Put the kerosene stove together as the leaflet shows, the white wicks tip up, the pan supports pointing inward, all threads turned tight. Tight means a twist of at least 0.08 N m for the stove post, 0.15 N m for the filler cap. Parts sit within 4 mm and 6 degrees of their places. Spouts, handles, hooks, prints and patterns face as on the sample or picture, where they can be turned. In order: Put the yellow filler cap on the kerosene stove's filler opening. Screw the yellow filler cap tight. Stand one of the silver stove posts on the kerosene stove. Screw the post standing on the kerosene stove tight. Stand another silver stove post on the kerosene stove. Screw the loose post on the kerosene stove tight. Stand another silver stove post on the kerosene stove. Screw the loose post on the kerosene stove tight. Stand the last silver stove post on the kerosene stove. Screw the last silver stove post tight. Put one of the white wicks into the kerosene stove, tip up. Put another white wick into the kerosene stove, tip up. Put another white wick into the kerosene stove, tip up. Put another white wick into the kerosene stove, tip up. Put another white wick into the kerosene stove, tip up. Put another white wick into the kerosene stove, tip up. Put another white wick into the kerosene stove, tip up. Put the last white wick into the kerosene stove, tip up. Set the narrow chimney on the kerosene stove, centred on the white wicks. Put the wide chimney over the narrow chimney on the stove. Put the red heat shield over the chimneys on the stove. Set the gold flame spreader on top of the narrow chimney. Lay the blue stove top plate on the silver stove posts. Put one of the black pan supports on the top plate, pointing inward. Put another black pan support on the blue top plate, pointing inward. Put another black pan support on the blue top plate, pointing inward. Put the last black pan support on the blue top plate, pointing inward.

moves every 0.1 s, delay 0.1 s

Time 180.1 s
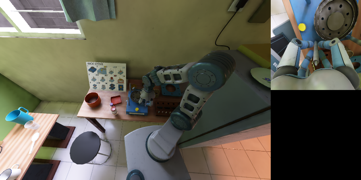C553 R525662343500600500579500562027t500477657i523500657m500523657r477500657e561549303 E489552

R500500500500444500500
R500500500500444500500
R500500500500444500500
R500500500500443499500
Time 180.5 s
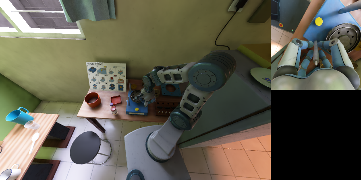C553 R525662343500600500509500600027t500477657i523500657m500523657r477500657e561549303 E489552

R500500500500443499500
R500500500500444500500
R500500500500444500500
R500500500500443500500
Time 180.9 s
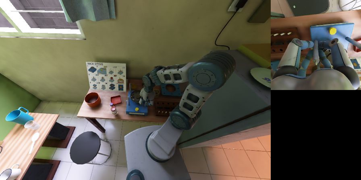C553 R525662343500600500433500574027t500477657i523500657m500523657r477500657e561549303 E489552

R500500500500443500500
R500500500500444500500
R500500500500444500500
R500500500500443499500
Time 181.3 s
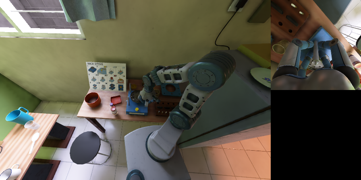C553 R525662343499600500400499501027t500477657i523500657m500523657r477500657e561549303 E489552

R500500500501443500500
R500500500501444500500
R500500500500444500500
R500500500500444500500
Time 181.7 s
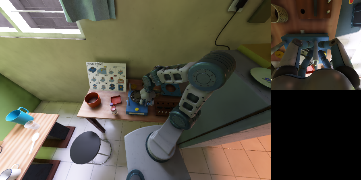C553 R525662343500600500432500427027t500477657i523500657m500523657r477500657e561549303 E489552

R500500500500444500500
R500500500500443500500
R500500500501443500500
R500500500501447500500
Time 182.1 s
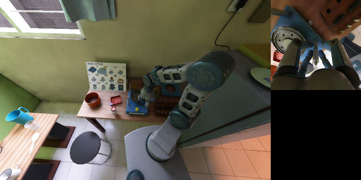C553 R525662343500600500508500400027t500477657i523500657m500523657r477500657e561549303 E489552

R500500500500467500500
R499500500500487500500
R500500500
hold
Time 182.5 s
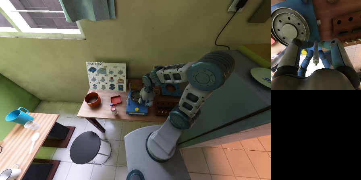C553 R525662343500600500547500412027t500477657i523500657m500523657r477500657e561549303 E489552

hold
R500500501500503500500t500511500i489500500m500490500r510500500
R500499500500506500500t500506498i492500497m500492497r508500497
R500499500500511500500t500503500i497500500m500497500r503500500
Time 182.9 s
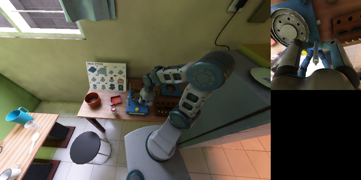C553 R525662343500600500544500410019t500481658i519500657m500519657r481500657e561549303 E489552

R500500500500517500500t500504500i496500500m500496500r504500500
R500500500500532500500t500503501i503500501m500503501r498500501
R500500500500546500500t500504500
R500500500500553500500t500506496i491500495m500491495r509500495e501502500
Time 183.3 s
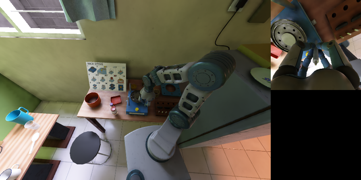C553 R525662343500600500510500400013t500485658i517500657m500517657r483500657e561549303 E489552

R500501500499555500500t500515491i476500487m500476487r524500487
R501500499499555500500t500522485i465500476m500465477r534500476
R500500499500555500500t500522485i466500476m500467477r532500477
R500499499500556500500
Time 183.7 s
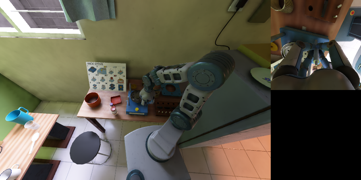C553 R525662343500600500436500423008t500487656i515500656m500514656r487500655e561549303 E489552

R500499499500556500500t500521486
R500499499500555500500
R500499499500555500500
R499499499500555500500
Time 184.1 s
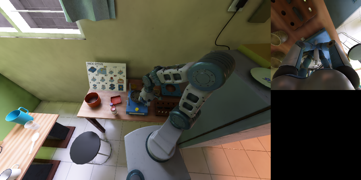C553 R525662343500600500400500494008t500487656i514500656m500514656r487500655e561549303 E489552

R499499500500555500500
R499499500500555501500
R499499500500555501500e503503499
R499499500500555500500
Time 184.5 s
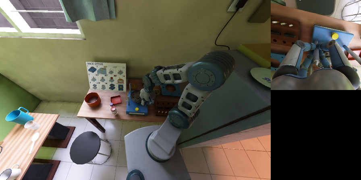C553 R525662343500600500426500568008t500487656i514500656m500514656r487500655e561548303 E489552

R499499500500555500500
R499500500500555500500
R499499500500555501500
R499499501500556501500
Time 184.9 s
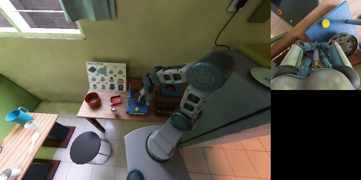C553 R525662343500600500498500600008t500487656i514500656m500514656r487500655e561549303 E489552

R499499501500556500500
R499499501500555500500
R500500501500555500500
R500500501500555500500
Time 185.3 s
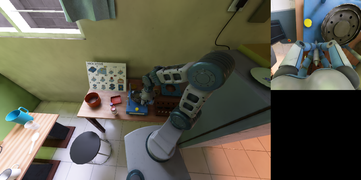C553 R525662343500600500571500571008t500487656i514500656m500514656r487500655e561549303 E489552

R500499501500555500500
R500499501500556500500t500520487i467499476r531499477
R500500501500556500500i467499476r531499477
R500500501501555500500i467499476r531499477
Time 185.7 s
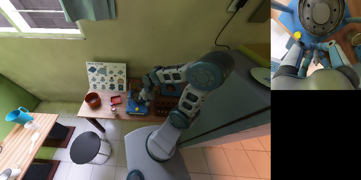C553 R525662343500600500600500498008t500487656i514500656m500514656r487500655e561549303 E489552

R501500501501552500500i467498476r531499477
R501500501500533500500i467498476r531498477
R501499500500513500500i467498476r531498477
R501499500500502500500i467498476r531498477
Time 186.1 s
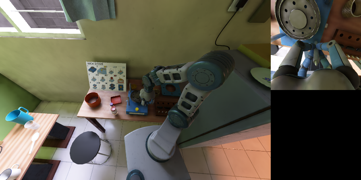C553 R525662343500600500582500442008t500487656i514500656m500514656r487500655e561548303 E489552

Ri467498476r531498477
Ri467498476r531498477
R501499500500499500500t500510494i482499490m500482490r517499490
R501499500500497500500t500499500i501500500m500499500r501500500
R501499501500484500500t500498500i502500500m500502500r498500500
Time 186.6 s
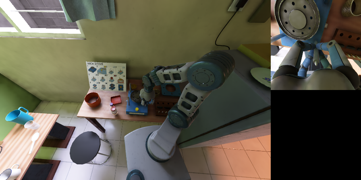C553 R525662343500600500582500443009t500486656i515500656m500515656r487500655e561548303 E489552

R501500501500463500500t500496500i504500500m500504500r496500500
R501500500500448500500t500494500i505500500m500506500r494500500
R501500500500443500500t500493501i505500501m500507501r493500501
R500500500500443500500i504500501m500505501r494500501
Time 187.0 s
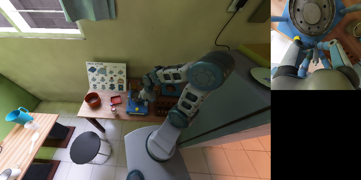C553 R525662343500600500600500495019t500481656i519500656m500519656r482500656e561548303 E489552

R500500500500443500500m500502501
R500500500500443500500
R500500500500443500500i501500500
R500500500500443500500
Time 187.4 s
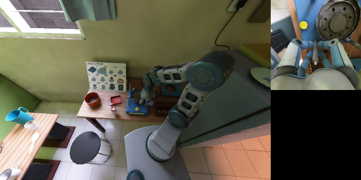C553 R525662343500600500571500570027t500477657i522500657m500523657r477500657e561548303 E489552

R500500500500443500500
R500500500500443500500
R499500500500444500500
R500500500500444500500
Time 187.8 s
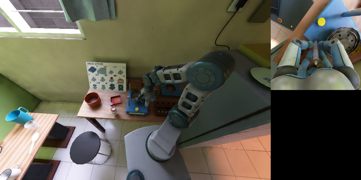C553 R525662343500600500496500600027t500477657i523500657m500523657r477500657e561549303 E489552

R500500500500443500500
R500500500500443500500
R500500500500443500500
R500500500500443500500
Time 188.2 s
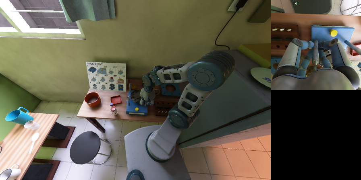C553 R525662343500600500424500565027t500477657i523500657m500523657r477500657e561549303 E489552

R500500500500443500500
R500500500501443500500
R500500500501444500500
R500500499500444500500
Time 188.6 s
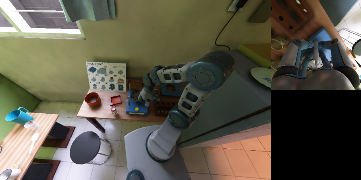C553 R525662343499600500401499488027t500477657i523500657m500523657r477500657e561549303 E489552

R500500500500443499500
R500499500501443500500
R500499500500443500500
R500500500500443500500
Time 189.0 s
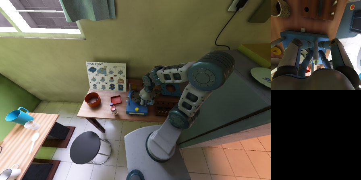C553 R525662343500600500442500419027t500477657i523500657m500523657r477500657e561549303 E489552

R500501500500443500500
R500500500501444500500
R500499500501444500500
R500500500500456500500
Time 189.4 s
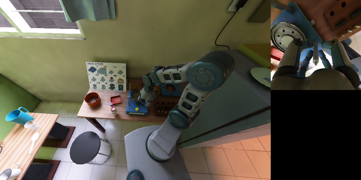C553 R525662343500600500521500402027t500477657i523500657m500523657r477500657e561549303 E489552

R500500500500477500500
hold
hold
hold
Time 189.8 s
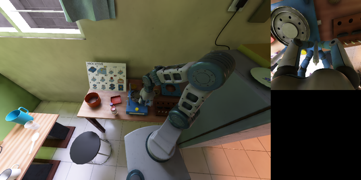C553 R525662343500600500549500413027t500477657i523500657m500523657r477500657e561549303 E489552

R500500500500503500500t500511500i490500500m500490500r511500500
R500500500500506500500t500505498i492500497m500491496r508500497
R500500500500510500500t500503500i497500500m500496500r503500500
R500500500500517500500t500504500i496500500m500496500r504500500
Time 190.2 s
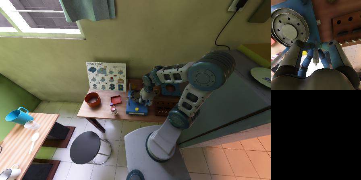C553 R525662343500600500544500410014t500484656i516500656m500516656r484500656e561549303 E489552

R500500500500532500500t500502501i503500501m500502501r497500501
R500500500500547500500t500504501
R500501500500554500500t500505497i491500496m500490495r509500496e502503500
R500501500499555500500t500514491i476500487m500475486r524500487
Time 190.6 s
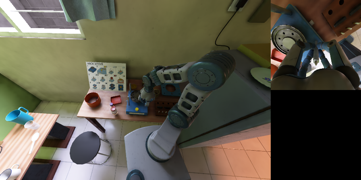C553 R525662343500600500493500400013t500485658i518500657m500518657r482500657e561548303 E489552

R501500499499555500500t500522484i465500476m500464475r535500476
R500500499500556500500t500522485i467500476
R500499499500556500500
R500499499500555500500r530500478
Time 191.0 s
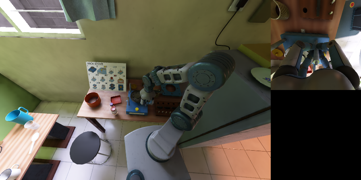C553 R525662343500600500423500436008t500487656i514500656m500514656r487500655e561549303 E489552

R500499499500555500500
R500499499500556500500
R500499500500556500500
R499499500500555500500
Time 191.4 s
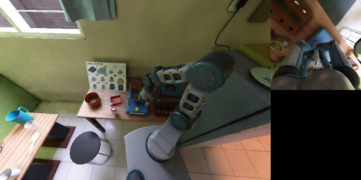C553 R525663343500600500401500512008t500487656i514500656m500514656r487500655e561549303 E489552

R499499500500555500500
R499499500500556500500
R499499500500556500500t500520487m500466475
R499499500500555500500
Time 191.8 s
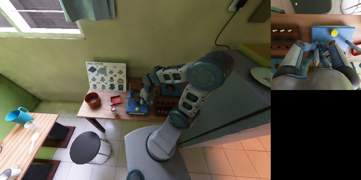C553 R525663343500600500440500580008t500487656i514500656m500514656r487500655e561549303 E489552

R499499500500555501500
R499499501500556501500
R499499501500556500500
R500499501500556500500e502502500
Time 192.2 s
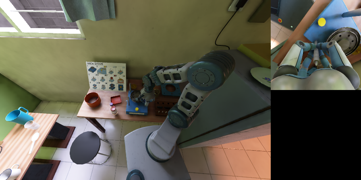C553 R525663343500600500517500599008t500487656i514500656m500514656r487500655e561548303 E489552

R500499501500556500500i467499476r531499477
R500499501500556500500
R500499501500555500500
R500499501501555500500
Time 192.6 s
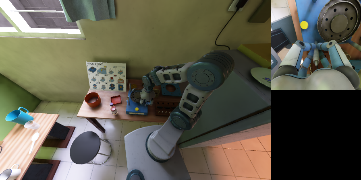C553 R525663343500600499583500556008t500487656i514500656m500514656r487500655e561549303 E489552

R500499501500556500500
R501499501500556500500
R501499501500556500500
R501499501500552500500
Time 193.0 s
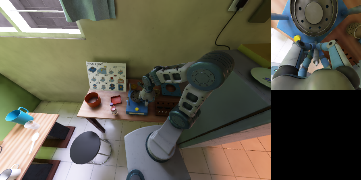C553 R525663343500600500598500478008t500487656i514500656m500514656r487500655e561549303 E489552

R501499501500533500500
R501499500500513500500t500519488i467499476r531499477
Ri467499476r531499477
Ri467499476r531499477
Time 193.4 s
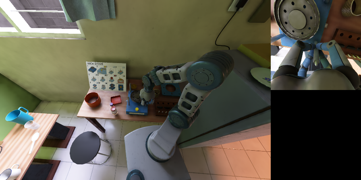C553 R525663343500600500581500442008t500487656i514500656m500514656r487500655e560549304 E489552

Ri467499476r531499477
R501499500501499500500t500510495i482499490m500481489r517499490
R501499500501497500500t500501500i499500500m500501500r499500500
R501499500500484500500t500498500i502500500m500502500r498500500
R501500500500463500500t500496500i504500500m500504500r496500500
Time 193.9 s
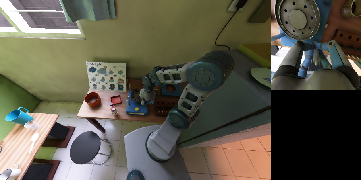C553 R525663343500600500584500445011t500486657i516500657m500516657r486500656e561549303 E489552

R501500500500449500500t500494500i506500500m500505500r495500500
R501500500500444500500t500493500i506500500m500506500r493500501
R500500500500443500500t500495501i504500501
R500500500500443500500
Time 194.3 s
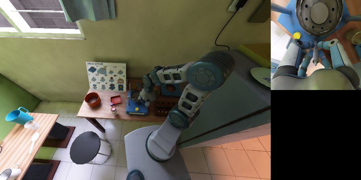C553 R525663343500600500599500515023t500479656i521500657m500521657r480500656e561549303 E489552

R500500500500443500500t500499501
R500500500500443500500
R500500500500443500500m500500501
R500500500500443500500
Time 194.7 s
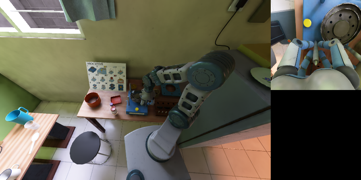C553 R525663343500600500556500583027t500477658i523500657m500523657r477500657e561549303 E489552

R500500500500443500500
R500500500500444499500
R500500500500444499500
R500500500500443500500
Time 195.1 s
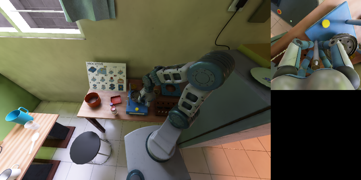C553 R525663343500600500477500597027t500477658i523500657m500523658r477500657e561549303 E489552

R500499500500443500500
R500499500500443500500
R499500500500443500500
R500500500500443500500
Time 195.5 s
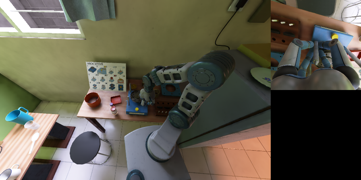C553 R525662343500600500412500548027t500477658i523500657m500523658r477500657e561549303 E489552

R500500500500444500500
R500500500500444500500
R500500500501443500500
R500500500501443500500
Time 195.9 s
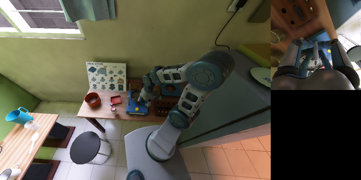C553 R525663343500600500405500468027t500477658i523500657m500523658r477500657e561549303 E489552

R500500500500443500500
R500500500500443500500
R500500500500443500500
R500500500501443500500
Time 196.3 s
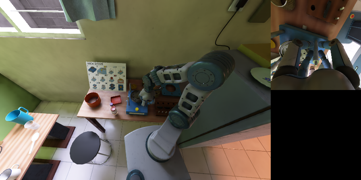C553 R525663343500600500460500408027t500477658i523500657m500523658r477500657e561549303 E489552

R500500500501444500500
R500500500500444500500
R500500500500456500500
R500500501500477500500
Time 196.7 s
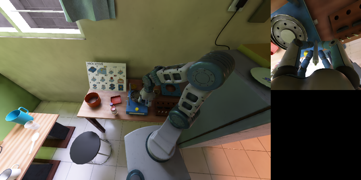C553 R525663343500600500538500408027t500477658i523500657m500523658r477500657e561549303 E489552

hold
hold
hold
R500499500500503500500t500511500i490500500m500489500r511500501
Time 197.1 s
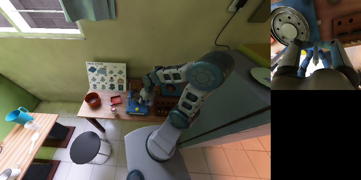C553 R525663343500600500549500413027t500477658i523500657m500523658r477500657e561549303 E489552

R500499499500506500500t500506497i491500496m500490496r508500497
R500500500500510500500t500504500i496500500m500495500r503500501
R500500500500517500500t500501500i496500500m500496500r502500500
R500500500500532500500t500510496i487500494m500486493r514500493
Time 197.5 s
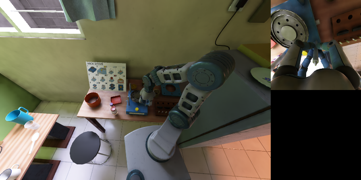C553 R525663343500600500539500408014t500483657i516500656m500516657r483500657e561549303 E489552

R500500500500547500500t500519490i474500484m500473483r528500483
R499500500500554500500t500524484i467500474m500465473r535500474e501502500
R499500500500555500500t500522486i468500476m500466475
R500499500500555500500r533500476
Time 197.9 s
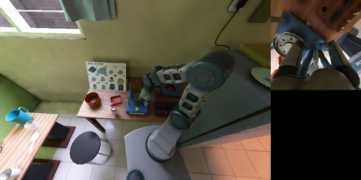C553 R525663343500600500473500404008t500486656i513500656m500514657r486500656e561549303 E489552

R499499500500556500500
R500499500500556500500
R500499501500556500500
R500499501500556500500
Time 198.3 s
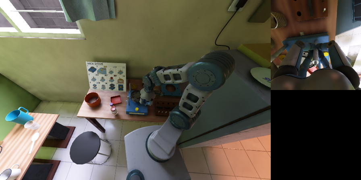C553 R525663343500600500412500453008t500486656i513500656m500514657r486500656e561549303 E489552

R500499501500556500500
R500499501500555500500
R500499501500555500500
R500499501500556500500
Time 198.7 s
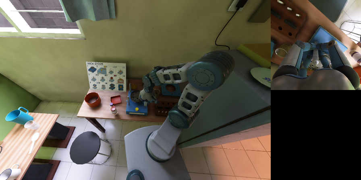C553 R525663343500600500405500532008t500486656i513500656m500514657r486500656e561549303 E489552

R500499501500556500500e503502499
R500499501500556500500
R501499500500556501500
R501500500500556501500
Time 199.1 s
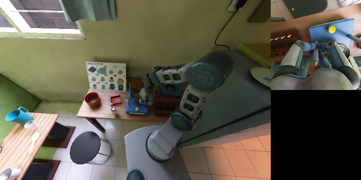C553 R525663343500600500458500591008t500486656i513500656m500514657r486500656e561549304 E489552

R501499500500555500500
R501499500500555500500
R501499500500556500500
R501499500500556500500
